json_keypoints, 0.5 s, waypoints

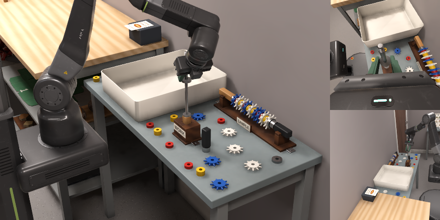R 455 -159 234, 14 65 -75, 98 -21 0, 31. Base. Camera -380 -1478 979, 43 76 -49, 86 -51 -4
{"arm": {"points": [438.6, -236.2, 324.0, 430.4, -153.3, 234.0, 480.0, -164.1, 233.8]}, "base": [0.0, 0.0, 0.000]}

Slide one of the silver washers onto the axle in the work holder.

{"arm": {"points": [438.1, -236.1, 216.7, 433.2, -154.4, 126.1, 477.5, -164.0, 126.4]}, "base": [0.4, 0.2, 0.000]}
